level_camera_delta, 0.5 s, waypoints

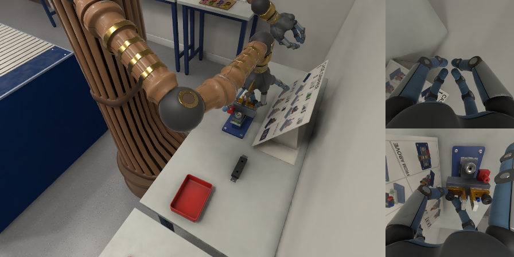R 274 685 709, 15 99 5, -28 0 96, 21, tips 0 -20 179, 142 0 162, 0 21 179, -146 0 158. L 531 607 1054, 79 60 -8, 32 -29 90, 19, tips 0 19 179, 20 0 179, 0 -19 179, -19 0 179. Base. Camera 845, 0 78 63, 100 0 0

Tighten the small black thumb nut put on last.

R500500500500563500483t500510494i492500506m500485491r511500508 L500500500500500500501t500501500i500501500m500500500r500500500 B500500500
